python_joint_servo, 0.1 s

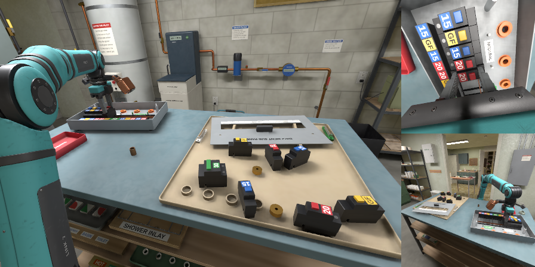R joints -52 20 74 0 86 110, 551 634 961, -1 0 -100, 84 54 -1, 44. Base. Camera 191 -280 1268, 66 57 -49, 63 -78 -6
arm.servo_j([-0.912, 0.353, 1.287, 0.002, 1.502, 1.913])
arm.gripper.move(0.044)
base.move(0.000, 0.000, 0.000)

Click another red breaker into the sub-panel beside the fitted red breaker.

arm.servo_j([-0.912, 0.354, 1.317, 0.002, 1.471, 1.913])
arm.gripper.move(0.034)
